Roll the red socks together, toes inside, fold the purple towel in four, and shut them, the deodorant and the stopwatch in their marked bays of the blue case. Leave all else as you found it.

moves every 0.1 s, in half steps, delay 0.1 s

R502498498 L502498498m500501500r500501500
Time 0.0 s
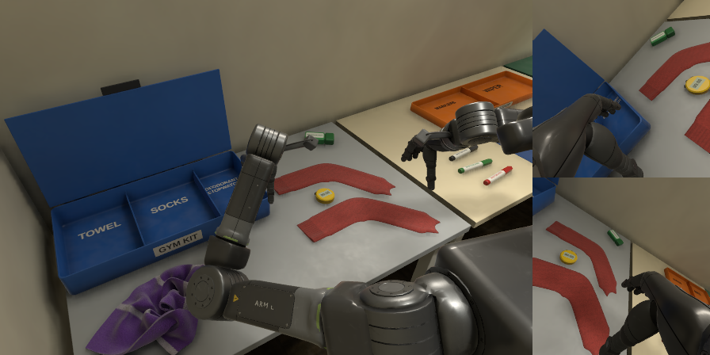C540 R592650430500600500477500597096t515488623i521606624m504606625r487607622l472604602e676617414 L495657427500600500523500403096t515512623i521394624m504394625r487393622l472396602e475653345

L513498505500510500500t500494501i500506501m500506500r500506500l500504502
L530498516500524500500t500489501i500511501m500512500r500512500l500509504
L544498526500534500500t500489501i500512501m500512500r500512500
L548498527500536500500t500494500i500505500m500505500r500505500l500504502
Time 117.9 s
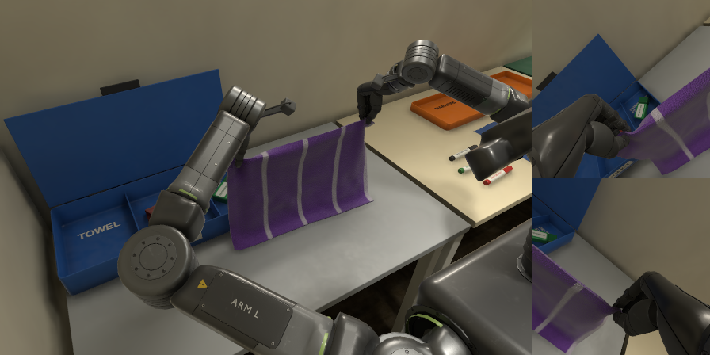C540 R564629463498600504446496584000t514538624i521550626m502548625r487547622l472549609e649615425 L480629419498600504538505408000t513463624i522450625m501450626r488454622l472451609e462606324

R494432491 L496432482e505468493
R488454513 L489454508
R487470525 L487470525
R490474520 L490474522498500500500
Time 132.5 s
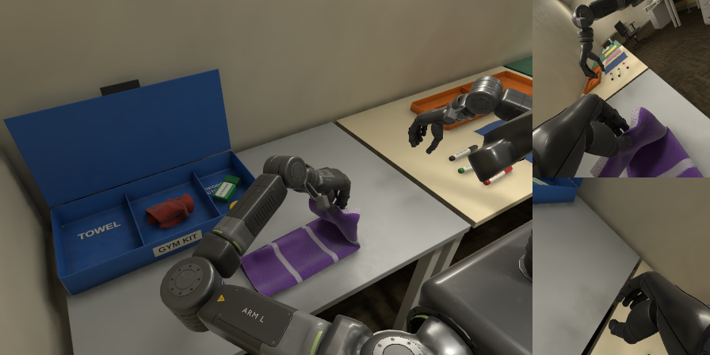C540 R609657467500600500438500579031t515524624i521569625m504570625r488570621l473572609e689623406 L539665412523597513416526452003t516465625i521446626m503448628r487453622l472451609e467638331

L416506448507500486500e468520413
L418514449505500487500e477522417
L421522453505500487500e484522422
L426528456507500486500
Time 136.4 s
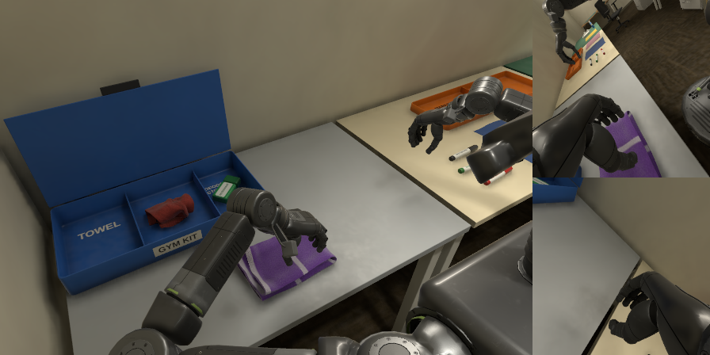C540 R609657467500600500438500579031t515524624i521569625m504570625r488570621l473572609e689623406 L520667379502600501413503451062t515491624i521415625m504415626r487415621l472413609e456635305

L526494497
hold
hold
hold
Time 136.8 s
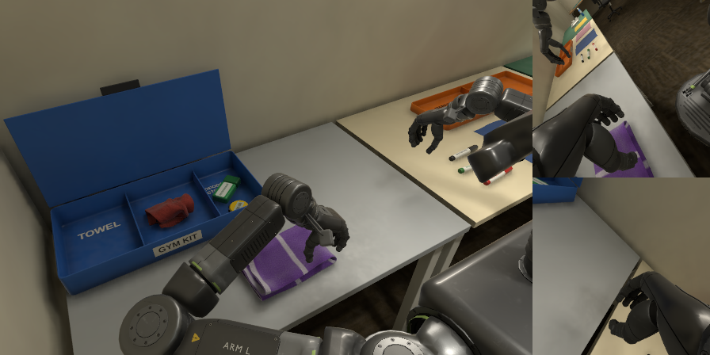C540 R609657467500600500438500579031t515524624i521569625m504570625r488570621l473572609e689623406 L528666379495600497413494451062t515491624i521415625m504415626r487414621l472413609e458634314

L500498498 B504502500
B515507502
B529514504
B541520506
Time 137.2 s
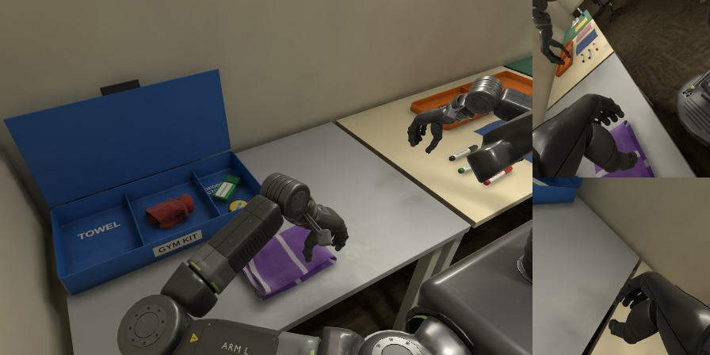C540 R608657468499600500438500578031t515524624i521569625m504570625r488570621l473572609e687623407 L527666380495600498413494450062t515491624i521415625m504415626r487414621l472413609e456634315

R489502506500498498500 B546522506
B543520506
B531515504
B515507502
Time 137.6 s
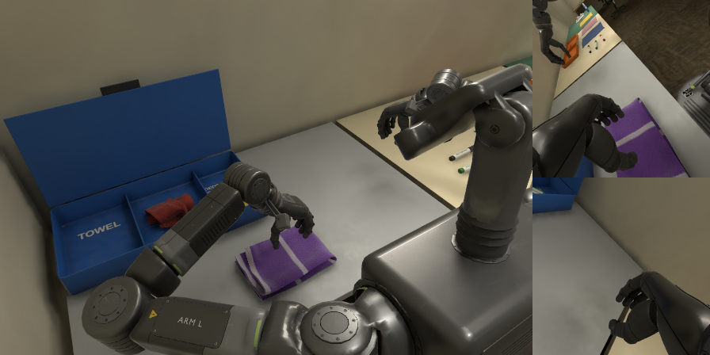C540 R587658481500600500436501577031t515524624i521569625m504570625r488570621l473572609e669623421 L508667391496600497414495449062t515491624i521415625m504415626r487414621l472413609e440634324

hold
hold
hold
hold
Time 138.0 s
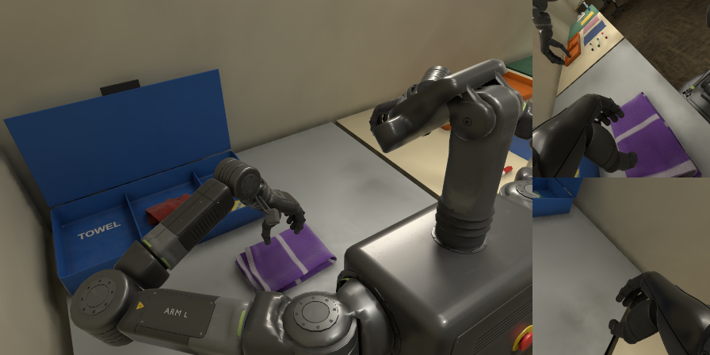C540 R585657482500600500436500577031t515524624i521569625m504570625r488570621l473572609e666623423 L506665392495600498414494449062t515491624i521415625m504415626r487414621l472413609e437634326

hold
R496498499
hold
hold
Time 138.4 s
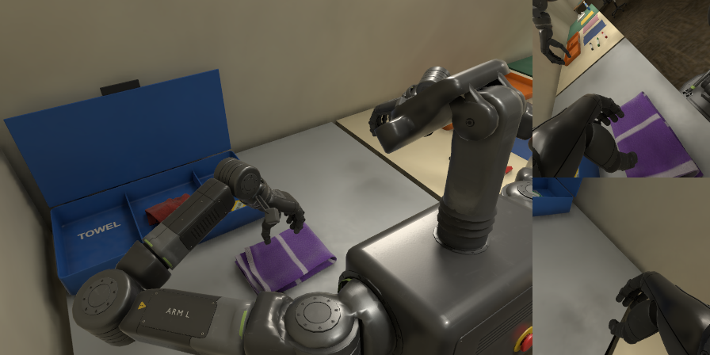C540 R584658483500600500436500577031t515524624i521569625m504570625r488570621l473572609e665623423 L505666393495600497414494449062t515491624i521415625m504415626r487414621l472413609e437634326

hold
hold
L530516518497500505500
L563534538496502509500
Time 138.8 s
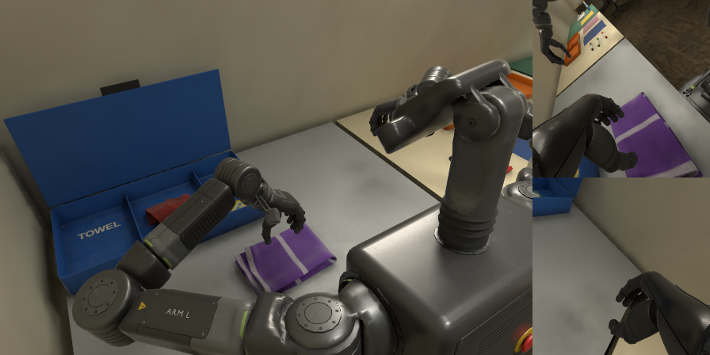C540 R584657483500600500436500577031t515524624i521569625m504570625r488570621l473572609e665623423 L505666393495600497414494449062t515491624i521415625m504415626r487414621l472413609e437634326

L582542551494502511500
L577542550494502511500
L568546542496502509500
L555552532496500509500
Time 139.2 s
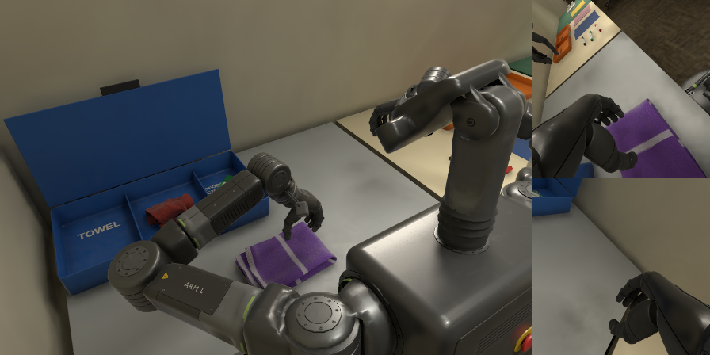C540 R584658483500600500436500577031t515524624i521569625m504570625r488570621l473572609e665623423 L519674402488599493415486450062t515492624i521415625m504415626r487414621l472413609e445637345

L536556519
L518558509500500502500e517524513
L504560501
L500554498t500496500i500503500m500503500r500503500l500502500
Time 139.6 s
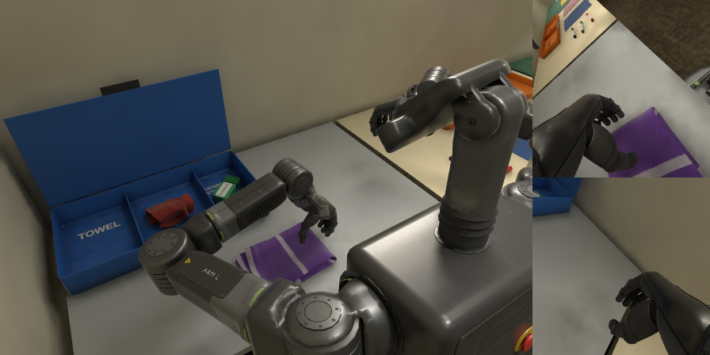C540 R584657483500600500436500577031t515524624i521569625m504570625r488570621l473572609e665623423 L527686407484598490415481450062t515492624i521415625m504415626r487414621l472413609e453642354

L497534496500500502500t500494500i500506500m500505500r500505500l500504500
L495512497498500502500m500505500r500505500l500504500
L493504495497500505500t500495500i500505500m500505500r500505500l500504500
L491504494497500505500t500495500i500505500m500505500r500505500l500503500
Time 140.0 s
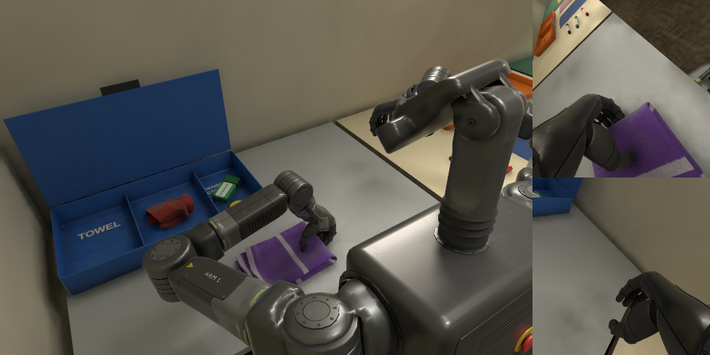C540 R584657483500600500436500577031t515524624i521569625m504570625r488570621l473572609e665623423 L527693407483598490415481451054t515488624i521419625m504419625r487419621l472417610e453645353

L490504492497500507500i500505500m500505500r500505500l500503500
L490504492495500507500t500496500i500505500m500505500r500505500l500503500
L493504493496500509500t500496500i500505500m500505500r500505500l500504500
L493504493496500509500t500496500m500505500r500505500
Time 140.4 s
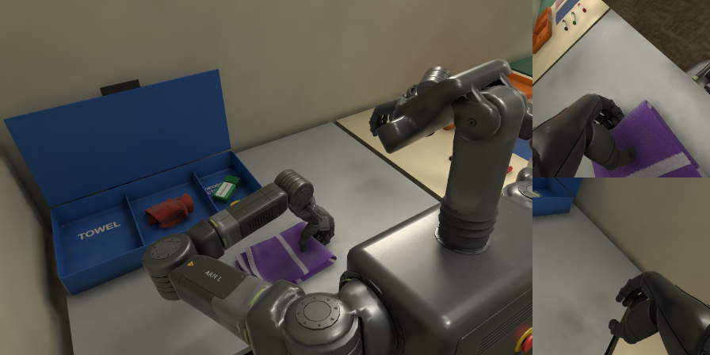C540 R584657483500600500436500577031t515524624i521569625m504570625r488570621l473572609e665623423 L526693406480597488416477451045t515484624i521423625m504425626r487425621l472421610e453644354

L490504492t500496500i500504501m500506500r500505500l500504500
L490502492497500505500t500496500m500506500r500504500l500504500
L490502492t500495500i500504501m500506500r500505500
L490502492t500495500i500505500m500506500r500504500l501504500
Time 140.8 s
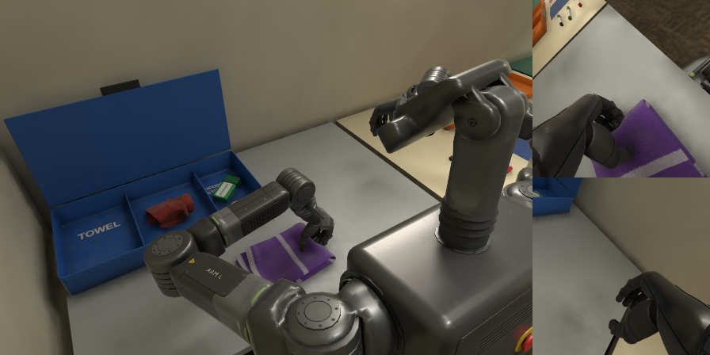C540 R584657483500600500436500577031t515524624i521569625m504570625r488570621l473572609e665623423 L525693406477596487417473451036t515481624i521428625m504431626r487431621l472426610e454643355

L490502492t500495500i500506500m500506500r500504500l501505500
L490500492t500494500i500506500m500507499r500504500l500505500
L491498494t500494500i500506500m500507499r500504500l500505500
L491498494t500493500i500507500m500507499r500504500l500506500
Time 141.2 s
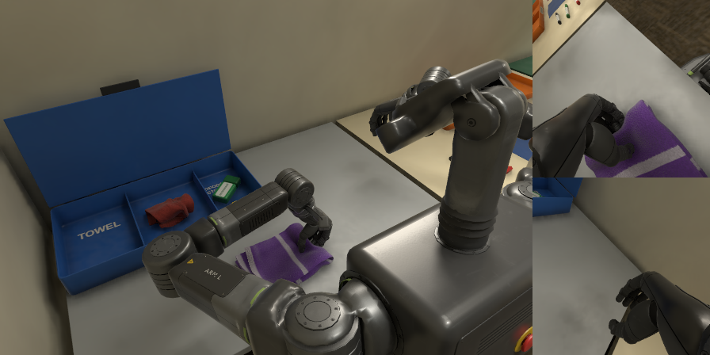C540 R584657483500600500436500577031t515524624i521569625m504570625r488570621l473572609e665623423 L524693405476596486417472452027t515478625i521434626m504437626r487436621l473431610e453643354

L493498493t500498499i500508499m500507499r500505500l500506500
L493498493i500508499m500507499l500506500
L493498493i500508499m500508499r500505500l500506500
Li500507500m500507499r500505500l500506500
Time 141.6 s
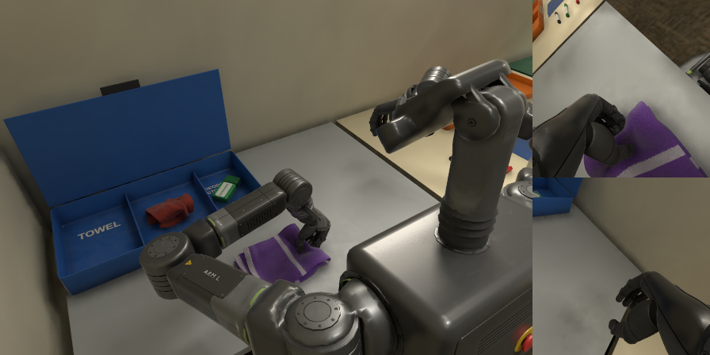C540 R584657483500600500436500577031t515524624i521569625m504570625r488570621l473572609e665623423 L522693404476596486417472452023t516479625i521440626m504442626r487442621l472438610e452643353

Lt499496500i500507500m500508499r500505500l500506500
L497494496i500508499m501508499r500505500l500506499
L493476493i500510497m501508498r500505500l500506499
L488458492t500487498m501505497r500506500l500505500
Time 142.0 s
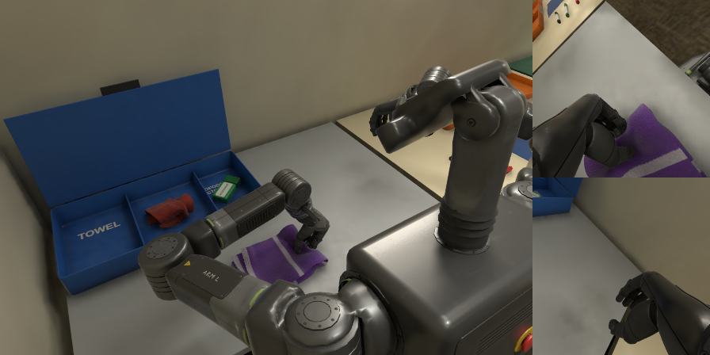C540 R584657483500600500436500577031t515524624i521569625m504570625r488570621l473572609e665623423 L522692404476596486417472452020t515482625i521446627m503448627r487447622l472446609e452643353

L486446491t501480497i499508497m500505497
L485444489t501477495i499509497m500506497
L485444489t501478495
L486448491t501479495i498511496m501508497
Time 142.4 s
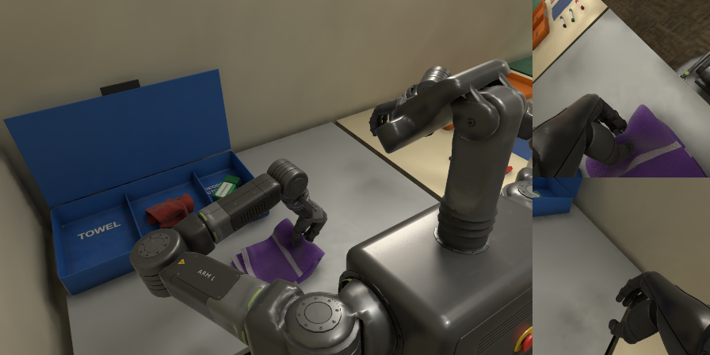C540 R584657483500600500436500577031t515524624i521569625m504570625r488570621l473572609e665623423 L519683403476596486417472452013t515478625i522449626m503449627r487451622l472451610e449638351

L491466494t501479495
Lt501478495i498511495
Lm501508496
hold
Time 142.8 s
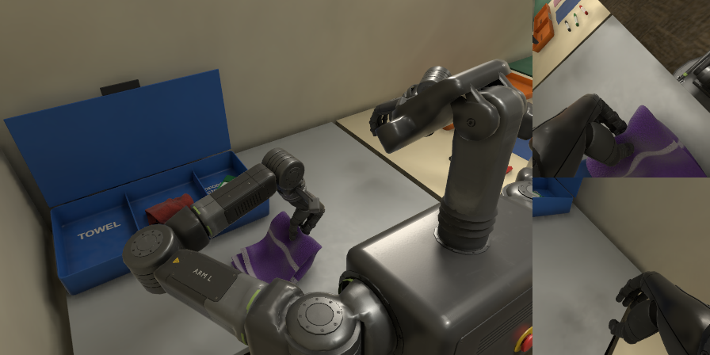C540 R584657483500600500436500577031t515524624i521569625m504570625r488570621l473572609e665623423 L517676401476596486417472452012t515477625i521450626m503450627r487451623l472451609e448634350

hold
hold
hold
L485460489e490472492
L468422482
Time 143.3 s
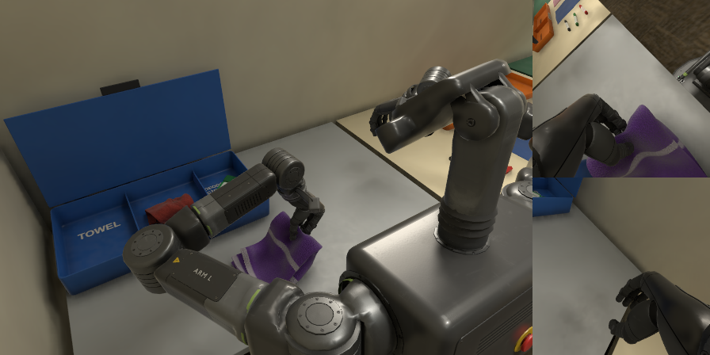C540 R584657483500600500436500577031t515524624i521569625m504570625r488570621l473572609e665623423 L517676401476596486417472452012t515477625i521449626m503450627r487451623l472451609e448634351

L456400476502496500500
L452404475502490498500
L446404476505480495500
L440406477507472493500
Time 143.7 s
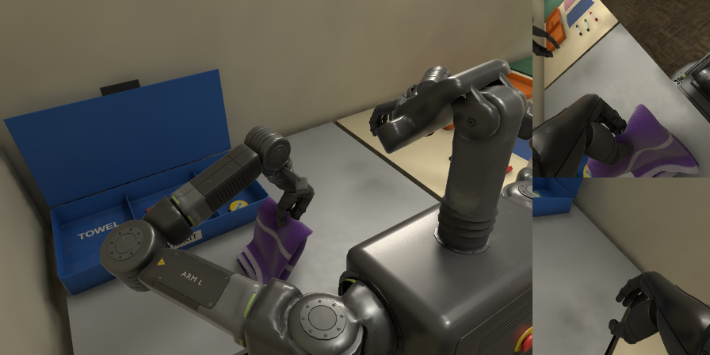C540 R584657483500600500436500577031t515524624i521569625m504570625r488570621l473572609e665623423 L509657397477596486419474447012t515477625i521449626m503450627r487451623l472451609e443625345

L438412476509466492500
L438416476509464492500
L436420478510462490500e478468429
L435424480510462490500
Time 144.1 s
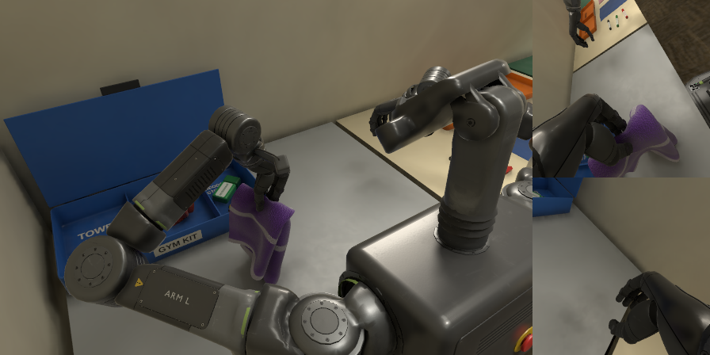C540 R584657483500600500436500577031t515524624i521569625m504570625r488570621l473572609e665623423 L496639393486598488433482428012t513476625i521449626m503449627r487451623l472451609e438618332

L427430484509462492500
L422438487507462495500
L411450491507462495500
L401460495507462496500
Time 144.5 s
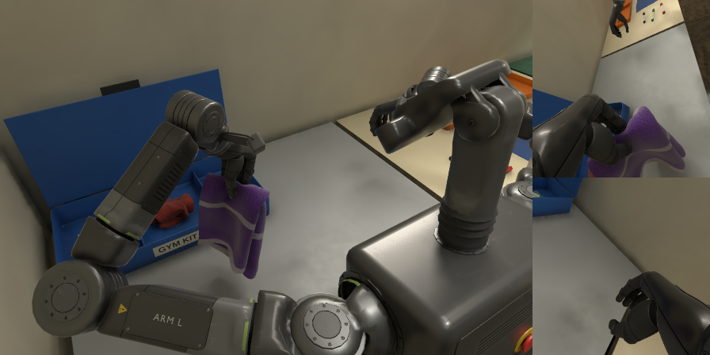C540 R584657483500600500436500577031t515524624i521569625m504570625r488570621l473572609e665623423 L482626390495600492454490412012t512476625i521449626m503449628r487450623l472451609e435614319

L394474503504462497500
L391484508502462500500
L390494510502464500500
L388500510502466502500e499498476
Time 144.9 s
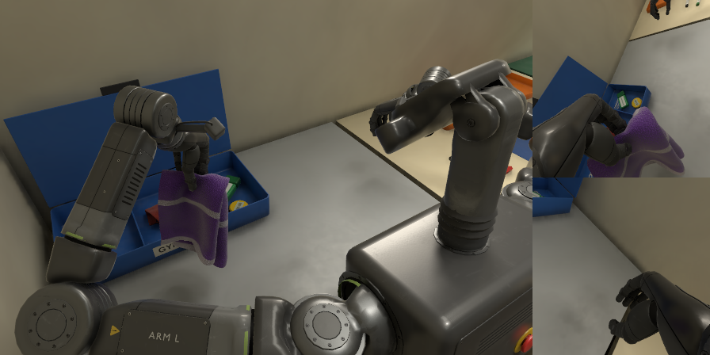C540 R584657483500600500436500577031t515524624i521569625m504570625r488570621l473572609e665623423 L460621391499600494479494403012t511476625i521450625m503449628r487450623l472451609e434614310

L388500512502466502500
L388498512502466502500
L388500512502466502500
L388500512500466502500
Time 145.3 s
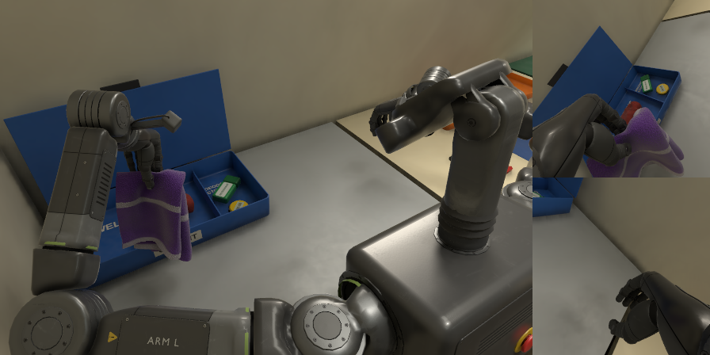C540 R584657483500600500436500577031t515524624i521569625m504570625r488570621l473572609e665623423 L437621394500600495502495400012t511476625i521450625m503449628r487450623l472451609e434614307

L391498514500466502500
L393498513502466502500
L393498513502466502500
L396498513502468502500i499511496
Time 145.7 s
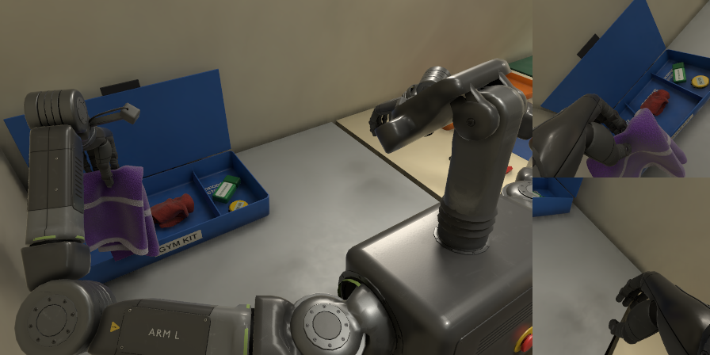C540 R584657483500600500436500577031t515524624i521569625m504570625r488570621l473572609e665623423 L413622397502600496526496404012t511476625i521450625m503449628r487450623l472451609e434613310

L413498511502474502500
L429498510500478502500e508486529
L440498508500482502500t506478495e506484531
L450502506500484502500e506488527
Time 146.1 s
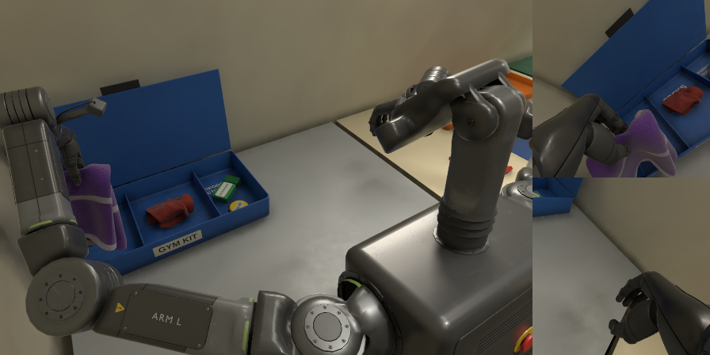C540 R584657483500600500436500577031t515524624i521569625m504570625r488570621l473572609e665623423 L396622399503600497543496410011t510477625i521451625m503449628r487450623l472451609e435611317

L475530499496490501500e501508506
L496554491494496499500e494518489
L510566478491500498500
L516560468493500495500
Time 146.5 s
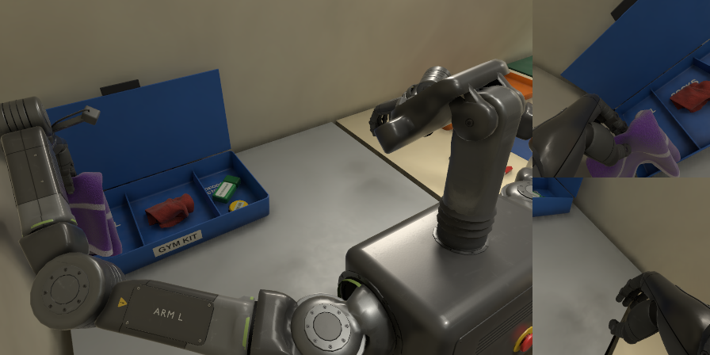C540 R584657483500600500436500577031t515524624i521569625m504570625r488570621l473572609e665623423 L391630398503600494548493412011t510477625i521451625m503449628r487450623l472451609e435611319

L524548458
L531534449
L530528447
L525532454
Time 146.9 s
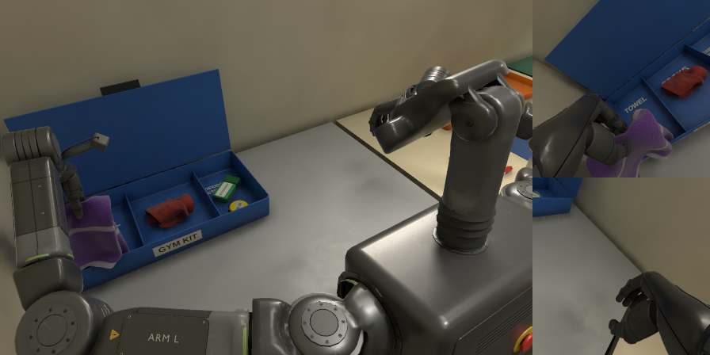C540 R584657483500600500436500577031t515524624i521569625m504570625r488570621l473572609e665623423 L396640390505600492548490413011t510477625i521451625m503449627r487451623l472451609e433617308

L507540486
L491548518500500500500
L477550546505500503500
L471548557509500506500
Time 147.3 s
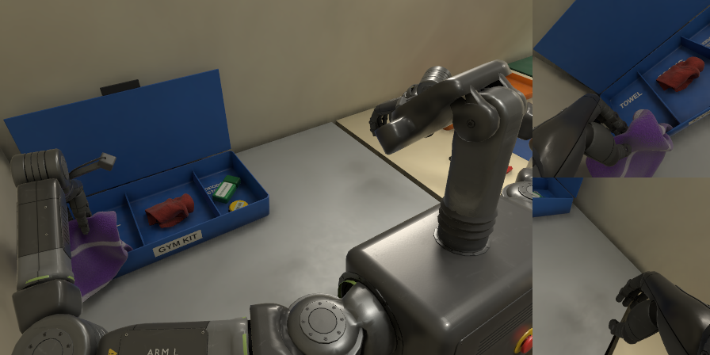C540 R584657483500600500436500577031t515524624i521569625m504570625r488570621l473572609e665623423 L397649389505600492547491412011t510477625i521451625m503449627r487451623l472451609e433621301

L467546560514498507500
L468544562514498507500
L468544562516500509500
L467546560516500509500e504518542
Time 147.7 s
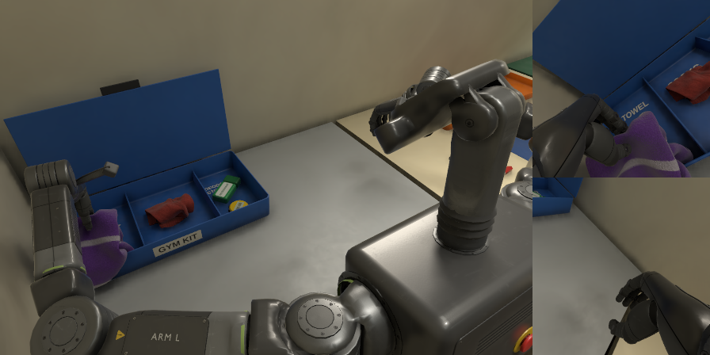C540 R584657483500600500436500577031t515524624i521569625m504570625r488570621l473572609e665623423 L390659402500600500548500412011t510476625i521451625m503449628r487450623l472451609e433625310

L469550557516500509500
L470548555516498511500
L472550553516498511500
L473548550518500511500
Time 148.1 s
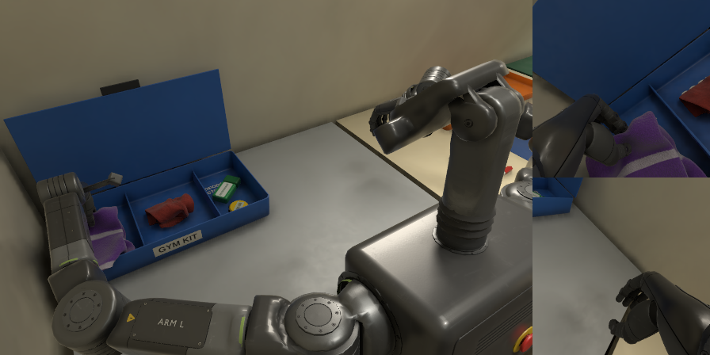C540 R584657483500600500436500577031t515524624i521569625m504570625r488570621l473572609e665623423 L383669414494599511548513413011t511476625i521451625m503449628r487450623l472451609e435630319

L475550548518500509500
L475550548516500509500
L476548544514498509500
L479544539514498507500
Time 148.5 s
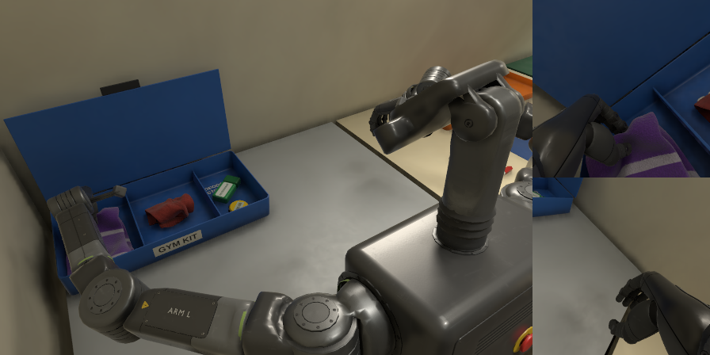C540 R584657483500600500436500577031t515524624i521569625m504570625r488570621l473572609e665623423 L377680425488597522546525415011t511476625i521451625m503449628r487451623l472451609e438636329

L480540533514500507500
L485538527511500506500
L493524516t504484497i499504498m501502497r500497499l499495500
L501506504503500504500t503493499i500491501m501491498r500490500l498486501
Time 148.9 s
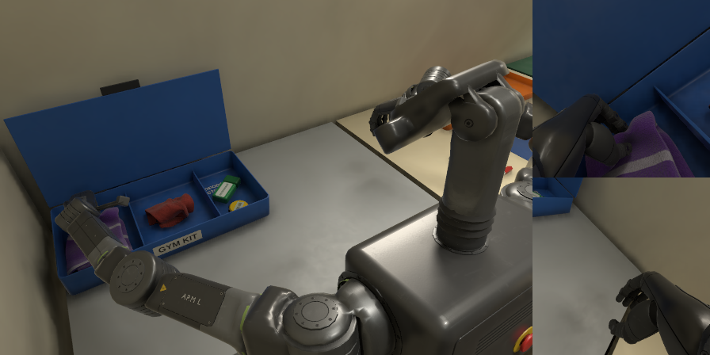C540 R584657483500600500436500577031t515524624i521569625m504570625r488570621l473572609e665623423 L373688432485594530545534418011t512476625i522450626m503449628r487451623l472451609e444641342

L503500495t503499500i500483500m501486499r500482500l500480500
L503500493t503500500i500482499m500488499r501486499l501485500
L503496493t504502500i499486497m500487499
L505494495i499492498m500494499r501495499l501496499
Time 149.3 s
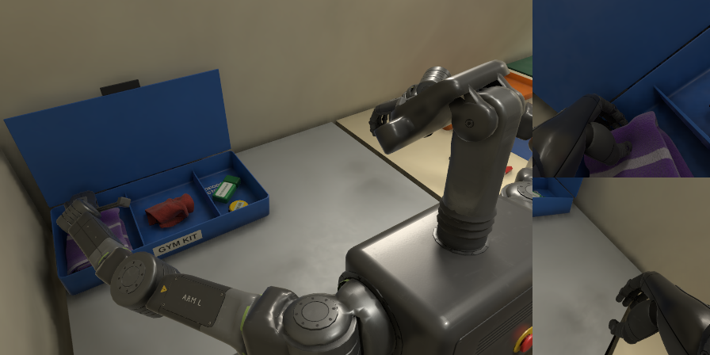C540 R584657483500600500436500577031t515524624i521569625m504570625r488570621l473572609e665623423 L373688431484594530545534418025t513474624i521433626m504435626r487434622l472431610e445641342

L507494493i500499500
L507490493t503504500i500500501m500499500r500496500l500496500
L504466491t502505500l500497500
L506438491t501505500
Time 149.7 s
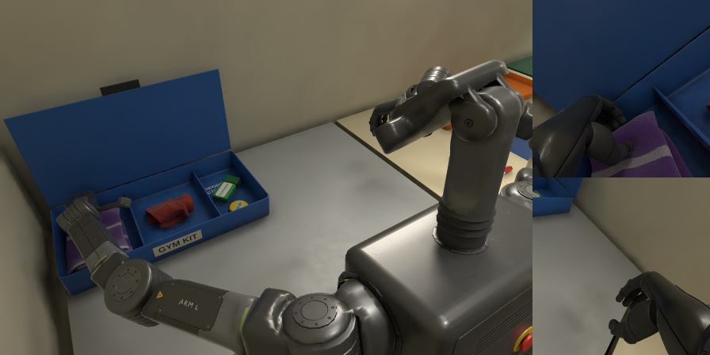C540 R584657483500600500436500577031t515524624i521569625m504570625r488570621l473572609e665623423 L374687431483594530545534417032t516476624i521429626m504429625r488429621l472427609e443642338

L515416485498500498500e475458458
L527408474493500495500t499500500
L536400466491500494500t499499500
L543404461488500492500
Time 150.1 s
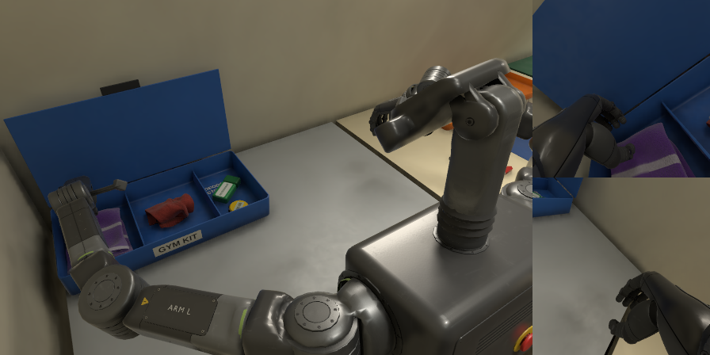C540 R584657483500600500436500577031t515524624i521569625m504570625r488570621l473572609e665623423 L378670427485595527545531417035t516479624i521429626m504429625r488428621l472426609e438635329

L547402462486500493500t499499500
L547402462486500493500
L547398462486500493500
L543404463488500492500
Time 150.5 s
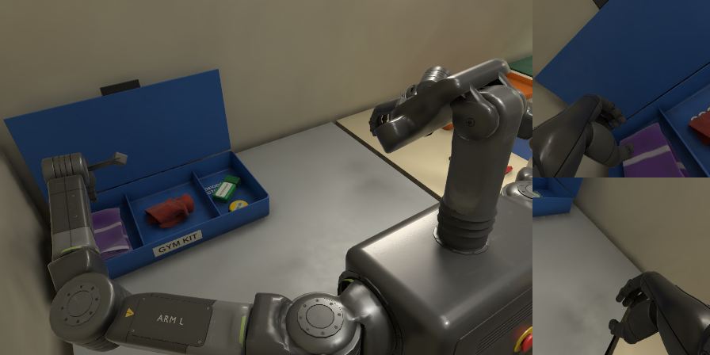C540 R584657483500600500436500577031t515524624i521569625m504570625r488570621l473572609e665623423 L387651419490598519547521414034t515478624i521429626m504429625r488428621l472426609e435626320

L529438474491502496500
hold
hold
hold
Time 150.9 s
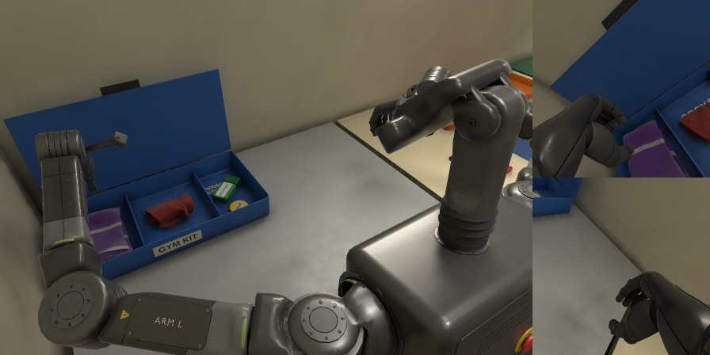C540 R584657483500600500436500577031t515524624i521569625m504570625r488570621l473572609e665623423 L392641414492599514547516413034t515478624i521429626m504429625r488428621l472426609e434621317

hold
hold
L502496498
L502496500
L502496500
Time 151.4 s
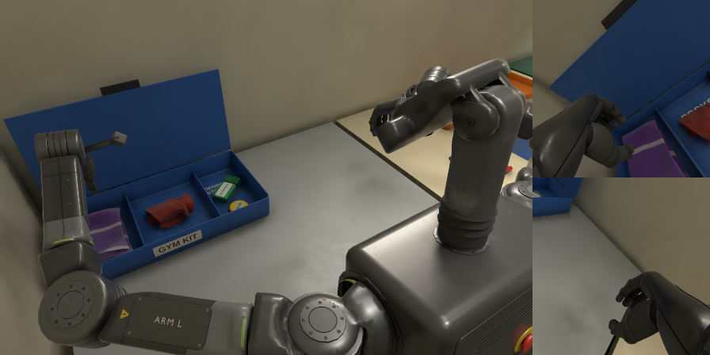C540 R584657483500600500436500577031t515524624i521569625m504570625r488570621l473572609e665623423 L392641415492599514547516413034t515478624i521429626m504429625r488428621l472426609e434621317

hold
hold
L515468525511500504500i500502500r500503500l500503500e502490508
L527440554520500510500t500494499i500505499m500502499e504484520
L536424568526500515500t500498500i500503500m500502500r500501500
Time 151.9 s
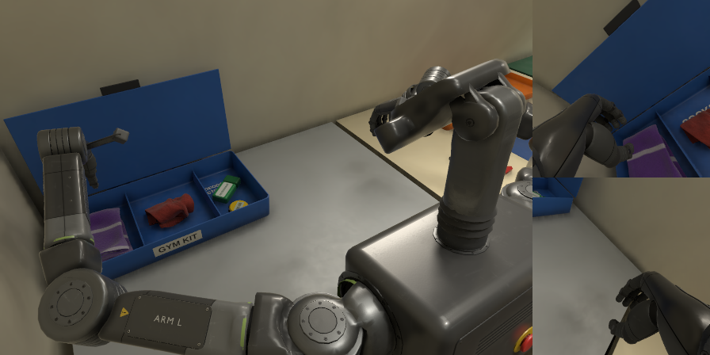C540 R584657483500600500436500577031t515524624i521569625m504570625r488570621l473572609e665623423 L393637418490598518547521414033t515478624i521430626m504429625r488430621l472428609e434620318

L536428568526500515500t500497500i500503500m500501500r500501500
L534428569527500513500t501492499i500505499m500503500
L534428569527500513500t500500501i500500499m500501500
L534428569527500513500i500498500
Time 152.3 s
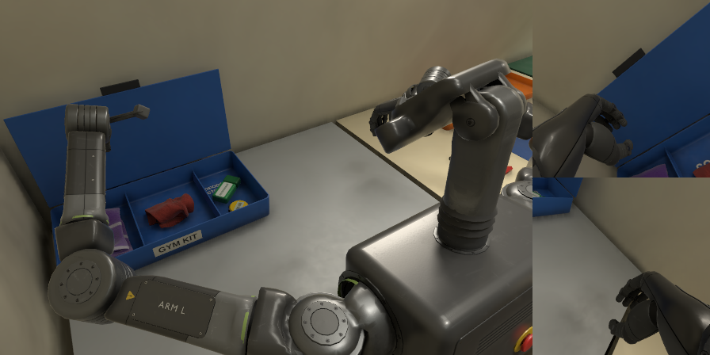C540 R584657483500600500436500577031t515524624i521569625m504570625r488570621l473572609e665623423 L400622434481592535544540420022t516471623i521435625m504432625r488431621l472429609e436617324

L534430567526500515500t499504501
L534428567526500515500
L532430567525500513500
L524442569523500512500e525486554
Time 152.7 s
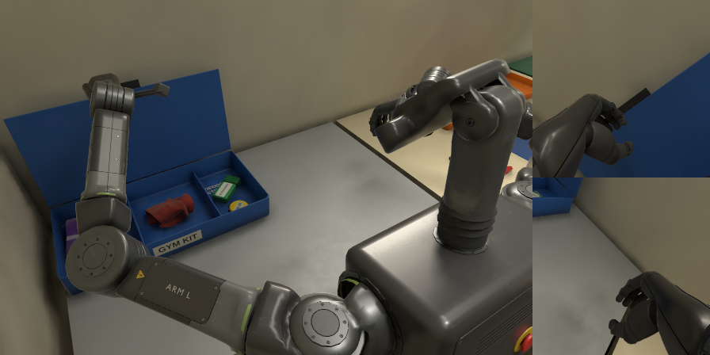C540 R584657483500600500436500577031t515524624i521569625m504570625r488570621l473572609e665623423 L406608449472581551539558428028t515475625i521432625m504432625r488431621l472429609e439615334

L512456571520500510500e530486559
L493482567e535486564
L479500559507498503500e539488564
L480508533
